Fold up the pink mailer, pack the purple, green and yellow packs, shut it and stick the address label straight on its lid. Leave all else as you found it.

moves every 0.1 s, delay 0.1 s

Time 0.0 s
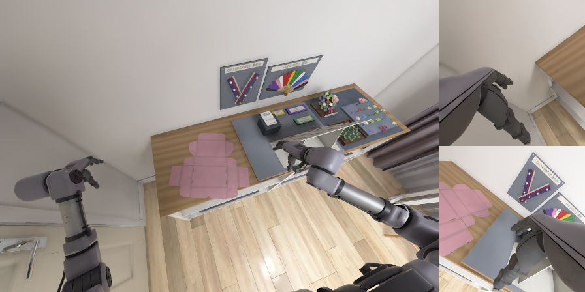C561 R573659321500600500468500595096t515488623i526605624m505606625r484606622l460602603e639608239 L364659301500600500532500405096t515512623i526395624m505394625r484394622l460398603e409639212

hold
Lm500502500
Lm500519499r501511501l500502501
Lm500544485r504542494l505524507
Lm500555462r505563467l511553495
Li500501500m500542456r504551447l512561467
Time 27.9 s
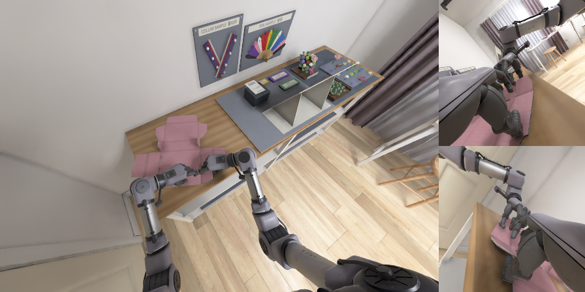C561 R484676310451587495413451491023t516520608i523573609m505544575r489540566l473538560e548655240 L465676303542587525424549457024t517481609i523427610m505457574r489460566l473463560e456654210

R500504498 L502506498500500498500
R505487500500499496500 L497489497498501502500
R509469503501499492500t500501500i500499500 L490470496495501507500
R502469509501498493500t500502500m500499499 L477462496493501512500
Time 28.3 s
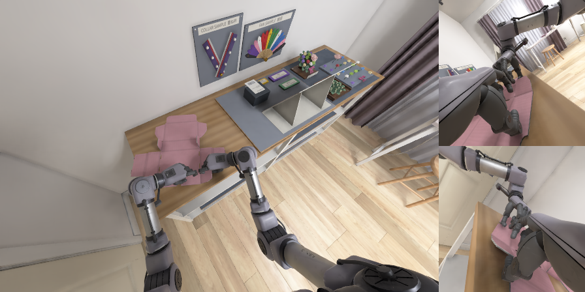C561 R485672310456590495411456490023t515520608i523573609m505544575r489540566l473538560e547654241 L464672302538590522422544455023t515480608i523427610m505457574r489460566l473463560e457654211

R493483512500497496500t501507499i500494499m500499497r500500498l500500498 L467470496492501514500
R489492511500496499500t500502500i500498500m500499500r500500499l500500499 L458483501493501513500
R489494511500496499500t500503500i500496500m500500501 L453494508494501510500
R489495511500496499500i500497501r500500501l500500501 L452502513496502507500
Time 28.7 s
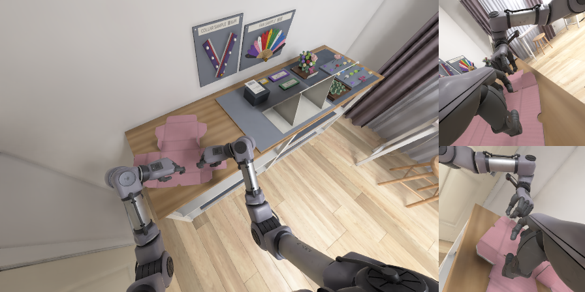C561 R483666314461592494409461487016t516525608i523569609m505543573r489540565l473538559e541651247 L450662301522597513416525452023t515480609i523427610m505457574r489460566l473463560e450651219

R488497511500496498500i500496500 L452507515497502506500
R488500509501496498500t500502500i500496500 L453514514498502505500
R488501508501496498500t500503500i500495500 L454520513498502504500
R489503507501496498500 L456526510498502504500
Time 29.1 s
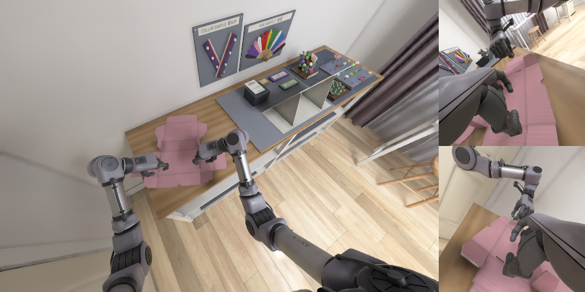C561 R478665318464593492409463480012t516527608i523565609m505543575r489540566l473538560e536648254 L427666307513599506412514454023t515480609i523427610m505457574r489460566l473463560e433645226

R489505506500496497500t500503500i500495500 L461527508499502503500
R489507505501495497500t500503500 L477518504500502502500
R489508504501495497500t500504500i500496500
R490510504501496497500i500496500 L500501500
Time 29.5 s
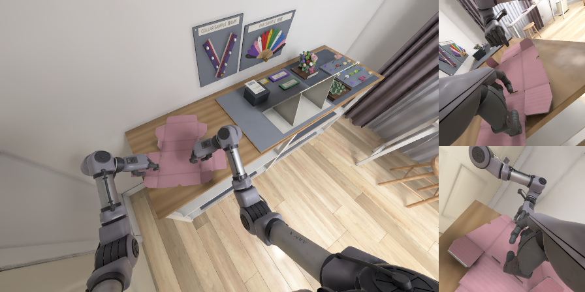C561 R473667321468594491409467473006t516530608i522559609m505543575r489540566l473538560e531644259 L413675310510599504411511456023t515480609i523427610m505457574r489460566l473463560e424638231

R491512504501497497500t500503500i500496500
R492517503501498498500t500503500i500495500
R495521501t500504500i500495500
R499515500500499500500t500504500i500495500
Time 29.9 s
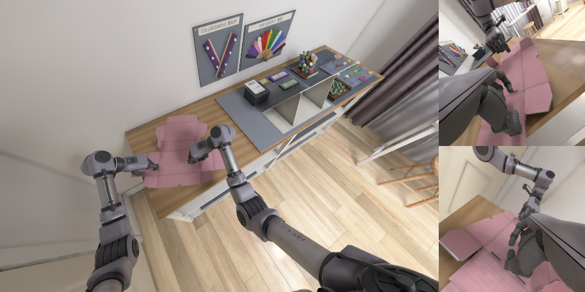C561 R469674322472596490409471469000t516534608i521554610m505543575r489540566l473538560e528640262 L413675310510599505411511456023t515480609i523427610m505457574r489460566l473463560e424638231

Rt500504500
R500500501t500504500
Rt500504500
Rt500505500 Lt501499500i500502500
